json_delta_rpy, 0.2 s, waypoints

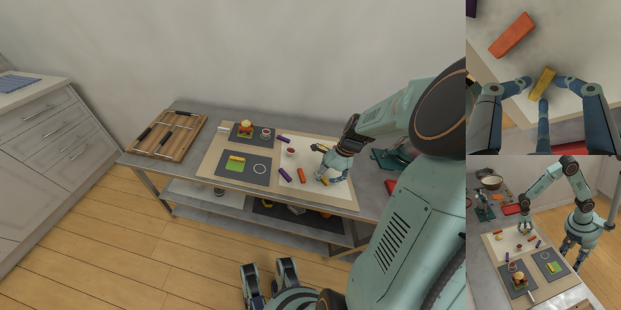R 366 -232 37, -1 1 -100, 26 -96 -1, 44, tips 0 -30 147, 26 15 146, -26 15 147. Base. Camera 60 199 581, 66 -9 -75, -14 -99 0

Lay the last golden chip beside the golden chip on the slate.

{"arm": {"position": {"x": -0.2, "y": 0.1, "z": -6.5}, "rotation": {"roll": -0.3, "pitch": 0.0, "yaw": 0.2}, "grip": 0.27, "thumb": {"thumb_x": 0.0, "thumb_y": 6.9, "thumb_z": 0.0}, "index": {"index_x": -3.8, "index_y": -2.9, "index_z": 0.0}, "middle": {"middle_x": 4.9, "middle_y": -2.9, "middle_z": 0.0}}, "base": {"forward": 0.2, "left": 0.3, "turn_left": 0.0}}
